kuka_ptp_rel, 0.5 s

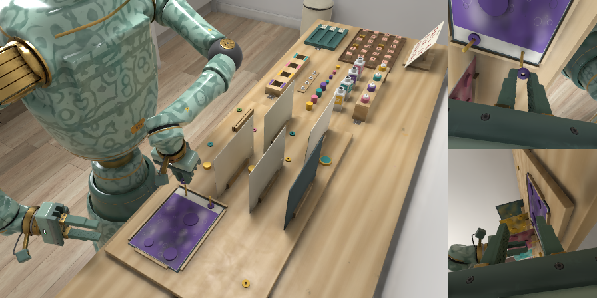R joints -51 18 24 125 140 -39 -7, 279 -318 83, 89 42 -17, -15 -9 -98, 40. L joints 82 -9 -96 83 119 -120 49, 367 -77 86, -3 22 -98, -100 -9 1, 16. Torso joints 325. Base. Camera 820 -576 813, -39 61 -69, 86 52 -3

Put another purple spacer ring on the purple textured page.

R: PTP_REL {A1 0.06, A2 -0.05, A3 -0.04, A4 -0.14, A5 0.04, A6 -0.10, A7 -0.06}
L: PTP_REL {A1 -0.68, A2 -2.30, A3 0.87, A4 -2.97, A5 -0.89, A6 -0.66, A7 -4.26}
L: GRIP(13.6)
